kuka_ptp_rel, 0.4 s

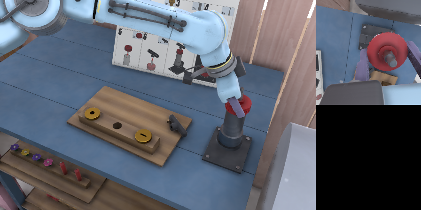R joints -3 66 -42 52 25 52 -12, 809 -198 1000, 41 -26 -87, -53 -85 0, 57. Torso joints 584. Camera 385 -581 1483, 34 63 -69, 87 -48 -1

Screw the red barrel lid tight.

PTP_REL {A1 0.18, A2 6.73, A3 -10.10, A4 -12.92, A5 -5.79, A6 13.42, A7 20.44}
GRIP(47.6)
